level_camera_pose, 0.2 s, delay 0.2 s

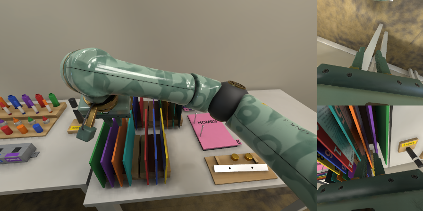R -131 293 303, -7 93 37, -100 -4 -8, 17. L -189 675 84, 18 96 24, -97 21 -13, 28. Base. Head -12 37. Camera 1337, 0 61 80, 100 0 0
R467573326493593537400496492017 L453669271518596524403521487028 B500500500 E500500

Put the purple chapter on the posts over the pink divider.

R462574325497591542400500494017
